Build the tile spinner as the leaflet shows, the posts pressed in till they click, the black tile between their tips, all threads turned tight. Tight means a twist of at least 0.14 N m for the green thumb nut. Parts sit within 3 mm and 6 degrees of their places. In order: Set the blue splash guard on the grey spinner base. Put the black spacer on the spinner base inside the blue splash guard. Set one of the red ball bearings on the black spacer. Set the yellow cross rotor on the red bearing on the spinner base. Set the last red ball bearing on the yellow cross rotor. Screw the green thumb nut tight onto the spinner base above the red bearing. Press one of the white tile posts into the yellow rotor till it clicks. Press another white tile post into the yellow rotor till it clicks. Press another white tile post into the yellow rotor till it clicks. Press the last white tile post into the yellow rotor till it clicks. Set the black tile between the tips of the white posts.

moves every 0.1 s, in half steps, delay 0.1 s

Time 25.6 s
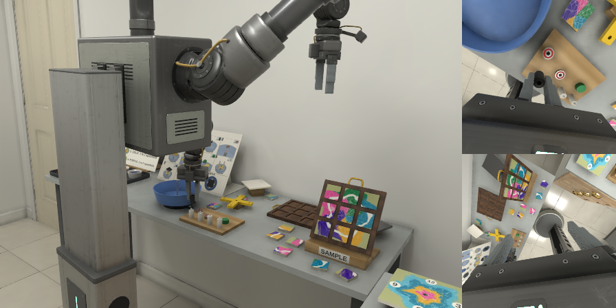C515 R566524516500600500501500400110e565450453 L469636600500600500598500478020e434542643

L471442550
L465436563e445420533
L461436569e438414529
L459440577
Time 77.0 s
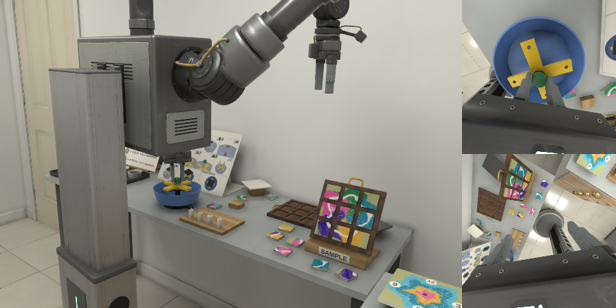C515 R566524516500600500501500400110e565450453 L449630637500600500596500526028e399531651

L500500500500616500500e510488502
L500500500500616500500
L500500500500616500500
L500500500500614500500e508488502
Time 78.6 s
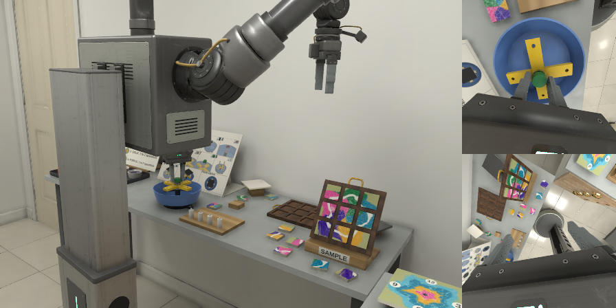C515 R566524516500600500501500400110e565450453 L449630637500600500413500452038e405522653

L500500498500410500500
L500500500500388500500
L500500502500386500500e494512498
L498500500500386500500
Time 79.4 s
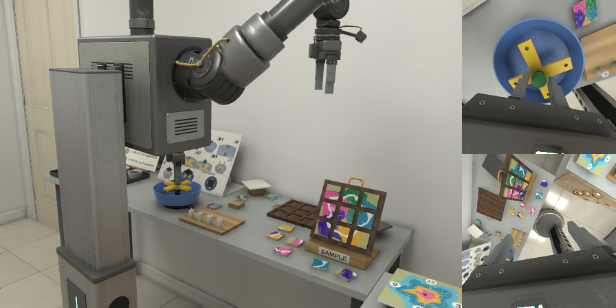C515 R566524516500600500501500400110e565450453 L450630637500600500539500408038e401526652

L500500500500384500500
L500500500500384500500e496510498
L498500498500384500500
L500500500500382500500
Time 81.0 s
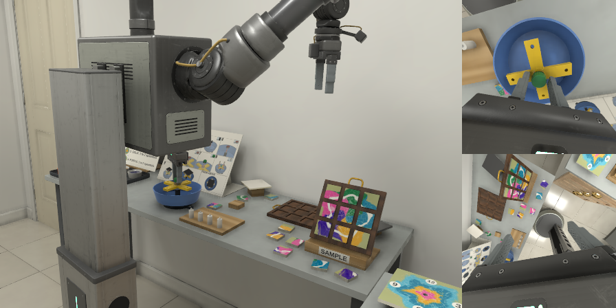C515 R566524516500600500501500400110e565450453 L449630637500600500445500583038e396536650

L500500498500436500476
L500500500500466500500
L500500500500486500500
L500500500
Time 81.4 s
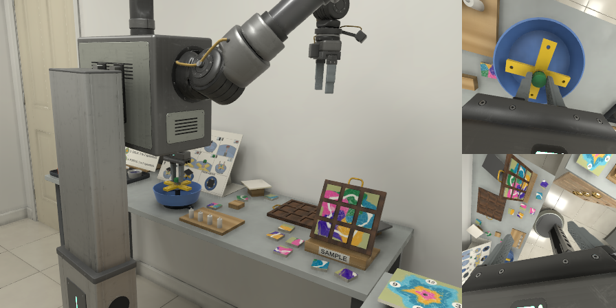C515 R566524516500600500501500400110e565450453 L449630637500600500416500555028e396537650

hold
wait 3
L500500500500546500500
L500500500500592500500e504488504
L500500500500616500500
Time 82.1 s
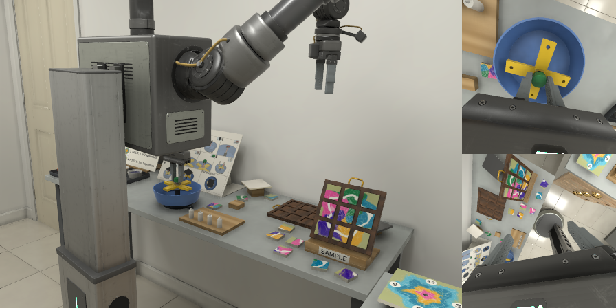C515 R566524516500600500501500400110e565450453 L449630637500600500422500563028e396537650

L500500500500616500500
L500500500500616500500
L500500500500616500500e506486504
L500500500500616500500
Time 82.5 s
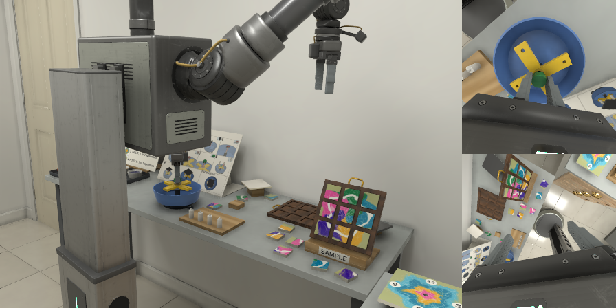C515 R566524516500600500501500400110e565450453 L449630637500600500495500600028e396535650

L500500500500614500500
L500500500500614500500
L500500500498614500500e508488502
L500500500498616500500
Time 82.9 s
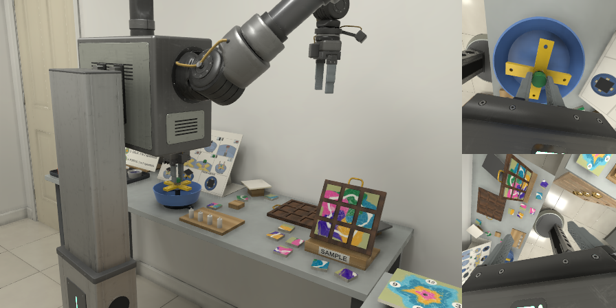C515 R566524516500600500501500400110e565450453 L449630637500600501570499571028e397533651

L500500500500618500500
L500500500500616502500e510486504
L500500500500616502500
L500500500500616500500
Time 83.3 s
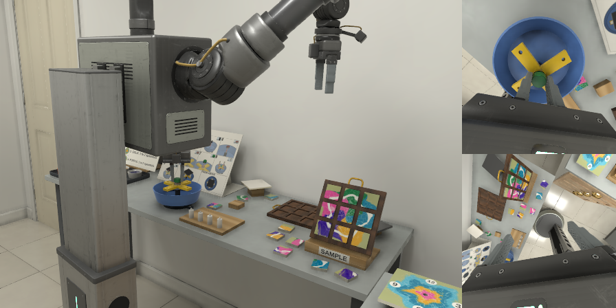C515 R566524516500600500501500400110e565450453 L449630637500600500600500495028e399530651

L500500500500618500500
L500500500500616500500e514486502
L500500500500616500500
L500500500502616500500
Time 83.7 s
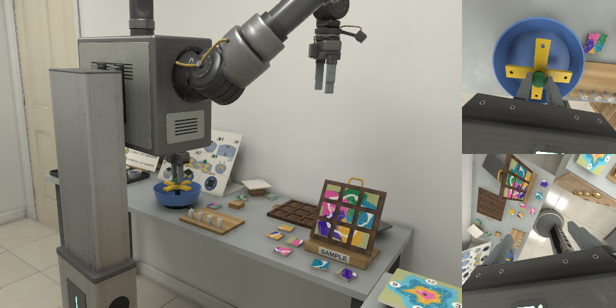C515 R566524516500600500501500400110e565450453 L449630637500600499564499423028e400528652

L500500500502616500500
L500500500500616500500e512486502
L500500500500616500500
L500500500500618500500
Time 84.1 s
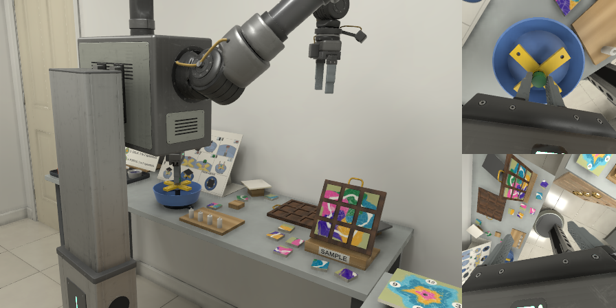C515 R566524516500600500501500400110e565450453 L449630637500600500486500401027e402525652

L500500500500612500500
L500500500500592500500e510486502
L500500500500564498511
L500500500500536498500
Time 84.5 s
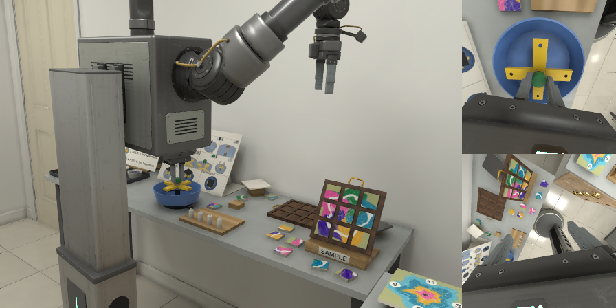C515 R566524516500600500501500400110e565450453 L449630637500600500421499438027e404523652

L500500500502506500500
L500500500502456500500
L500500500500412500500
L498500500500388500500
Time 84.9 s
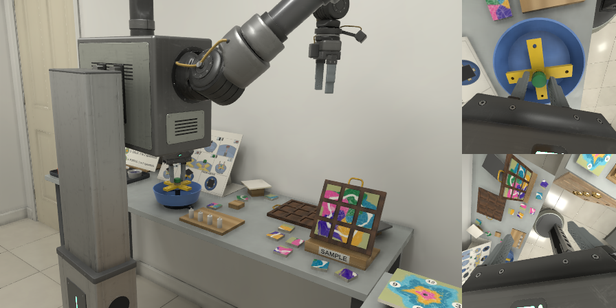C515 R566524516500600500501500400110e565450453 L450630637500600500419500442038e404522653

L500500500500384500500e494512498
L500500500500384500500
L500500500500384500500
L500500500500384500500e494512498
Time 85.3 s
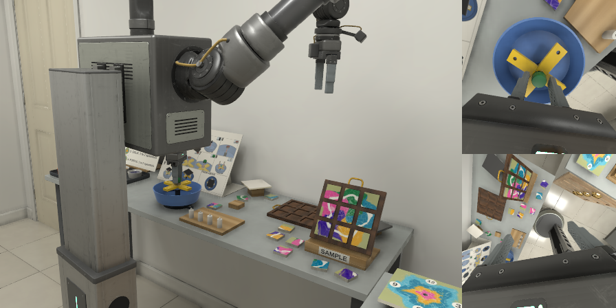C515 R566524516500600500501500400110e565450453 L449630637500600500487500401038e402525652

L500500500500384500500
L498500500500384500500
L498500500500384500500e494510498
L502500500500384500500
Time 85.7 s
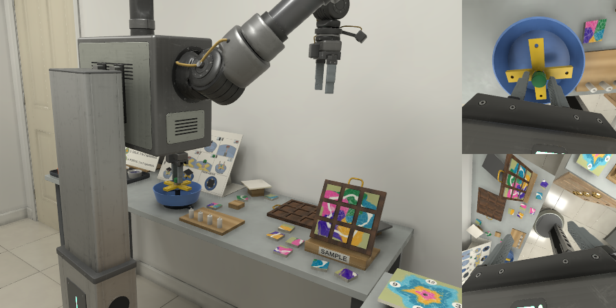C515 R566524516500600500501500400110e565450453 L449631637500600500565500424038e400528652

L500500498500386500500
L500500498500386500500
L500500500500384500500e496508498
L500500500500384500500
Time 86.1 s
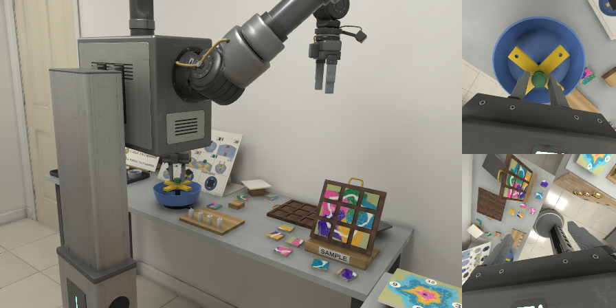C515 R566524516500600500501500400110e565450453 L450630637500600500600500497038e399530651

L500498500500386500500
L500500500500384500500
L500500500500384500500
L500500500500384500500e498508498
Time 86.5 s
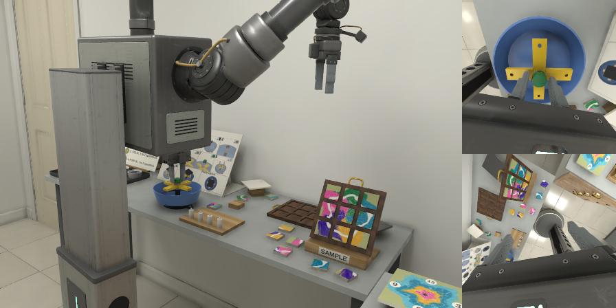C515 R566524516500600500501500400110e565450453 L449630637500600500569500572038e397533651

L498500500500382500500
L500500500500382500500
L500500500498386500500
L500500500498384500500e498506498
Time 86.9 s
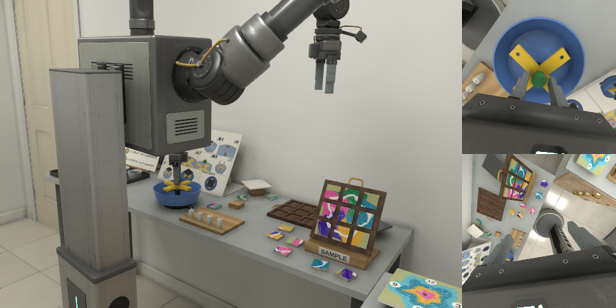C515 R566524516500600500501500400110e565450453 L449630637500600500493500600038e396535650

L500500500500388500500
L500500500500410500500
L500500498500436500475
L500498500500464500500
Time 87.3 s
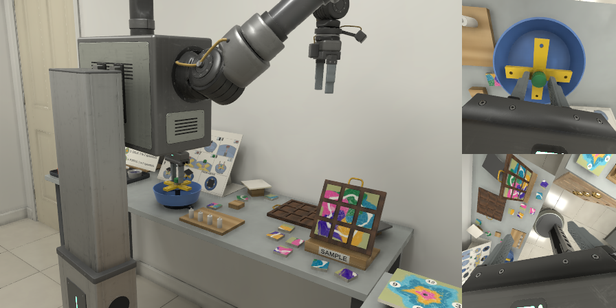C515 R566524516500600500501500400110e565450453 L449631637500600500426500567038e396537650

L500500500500486500500
hold
hold
hold
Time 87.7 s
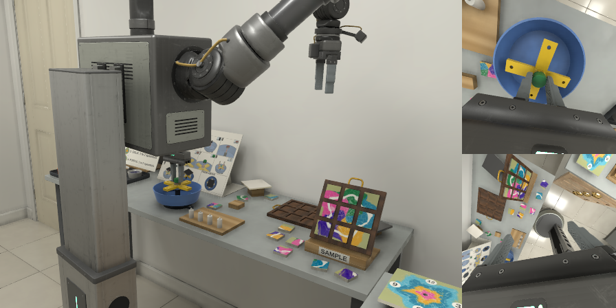C515 R566524516500600500501500400110e565450453 L449630637500600500416500554027e395537650

hold
L500500500500546500500
L500500500500594500500e506488504
L500500500500614500500
L500500500500616500500
